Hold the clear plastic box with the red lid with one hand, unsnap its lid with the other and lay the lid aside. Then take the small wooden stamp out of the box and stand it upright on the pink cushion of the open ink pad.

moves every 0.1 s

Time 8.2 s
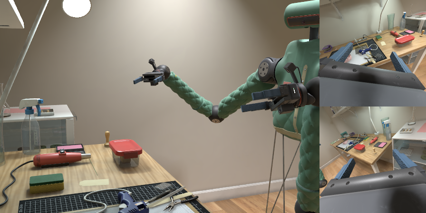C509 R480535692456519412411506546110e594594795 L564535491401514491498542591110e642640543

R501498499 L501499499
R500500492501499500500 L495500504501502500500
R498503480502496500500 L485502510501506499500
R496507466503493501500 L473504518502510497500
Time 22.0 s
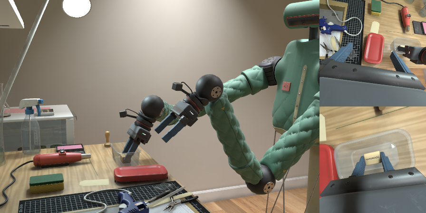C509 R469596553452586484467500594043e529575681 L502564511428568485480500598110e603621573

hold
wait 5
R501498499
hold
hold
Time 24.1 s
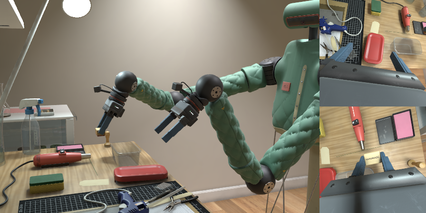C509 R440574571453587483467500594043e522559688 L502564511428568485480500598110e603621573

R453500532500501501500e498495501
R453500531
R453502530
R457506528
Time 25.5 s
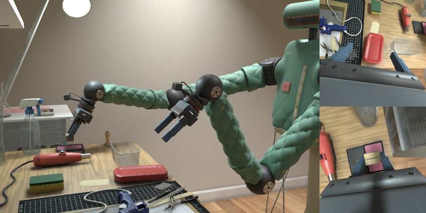C509 R407585592453587484468500595043e521556691 L502564511428568485480500598110e603621573

hold
hold
hold
R500508501
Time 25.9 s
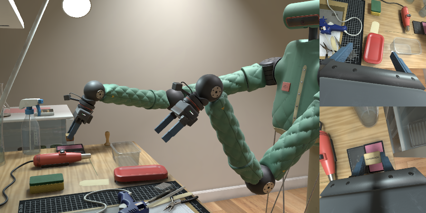C509 R407585592452586484468500595043e521556690 L502564511428568485480500598110e603621573

R499517503
R500520503
R501513501500501500500
R502506500
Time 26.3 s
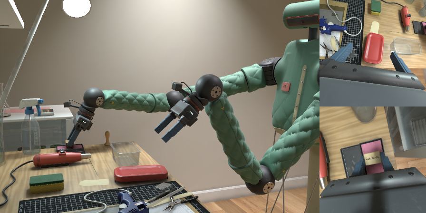C509 R406593593453587484468500595043e522559691 L502564511428568485480500598110e603621573

R502501499
hold
hold
R501499500500500500523
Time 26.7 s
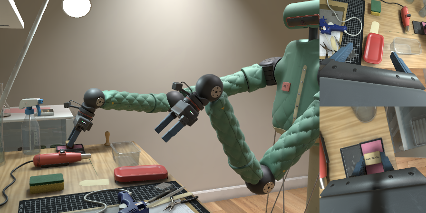C509 R406593593452587484469500595043e522559690 L502564511428568485480500598110e603621573

hold
hold
hold
R502495500
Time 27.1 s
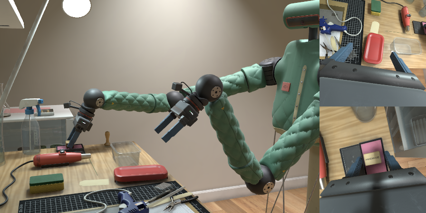C509 R406593593453587484469500595066e522560690 L502564511428568485480500598110e603621573

R503486500
R505475501
R508466502500500501500
R511462503499500502511
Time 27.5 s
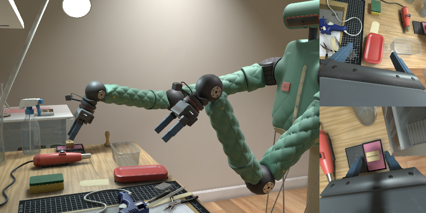C509 R408583594452586484469500595066e521557693 L502564511428568485480500598110e603621573

R518460507498500505500e500500515
R524463510497500508520
R527466511497500510500
R527468511497499510504
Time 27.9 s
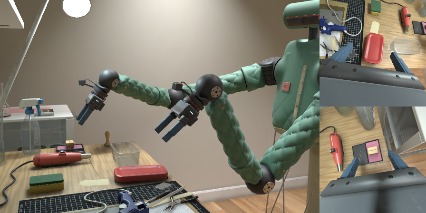C509 R418568598442579481469500595090e522558705 L502564511428568485480500598110e603621573

R523475508498499508500
R517481506498500506500
R510488502 L501499499
hold
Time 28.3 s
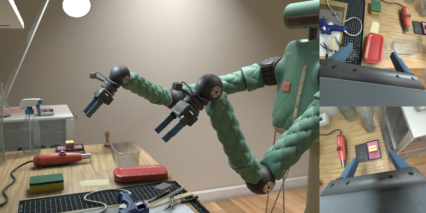C509 R424562600437574479468500595090e523559714 L502564511428568485480500598110e603621573

hold
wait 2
R501498500
R501498500
R501498501
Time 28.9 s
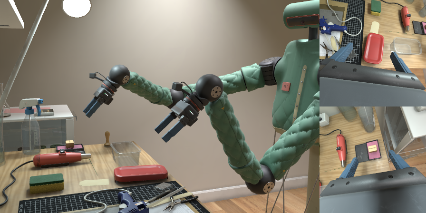C509 R423562600437575479468500595090e523558714 L502564511428568485480500598110e603621573

hold
R501498500
hold
hold
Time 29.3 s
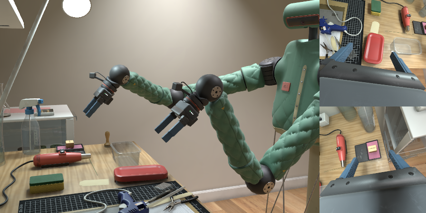C509 R423562601437575479468500595090e523558714 L502564511428568485480500598110e603621573

hold
hold
hold
hold
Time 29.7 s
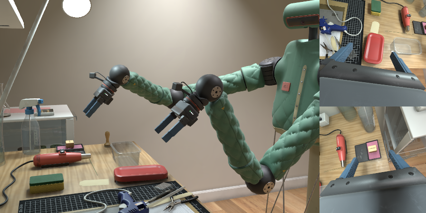C509 R423562601437575479468500595090e523558714 L502564511428568485480500598110e603621573

done
